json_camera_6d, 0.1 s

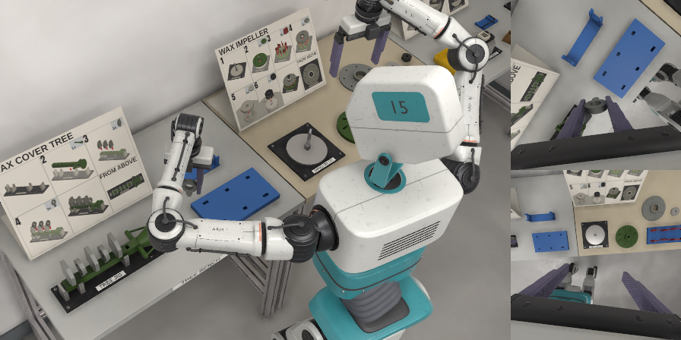R 276 -292 1791, -7 64 76, 89 -31 34, 128. L -191 51 1863, -7 64 77, 99 13 -2, 47. Base. Camera 1631, 7 -64 -77
{"right": {"position": [0.276, -0.292, 1.791], "rotation": [-0.457, -0.703, 0.545, 0.886, -0.310, 0.344], "gripper": 0.128}, "left": {"position": [-0.191, 0.051, 1.863], "rotation": [0.113, -0.759, 0.641, 0.991, 0.133, -0.018], "gripper": 0.047}, "base": [0.000, 0.000, 0.000]}

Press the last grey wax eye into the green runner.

{"right": {"position": [0.276, -0.292, 1.791], "rotation": [-0.457, -0.703, 0.544, 0.886, -0.311, 0.343], "gripper": 0.128}, "left": {"position": [-0.228, 0.075, 1.840], "rotation": [0.275, -0.727, 0.629, 0.959, 0.258, -0.121], "gripper": 0.037}, "base": [0.000, 0.000, 0.000]}
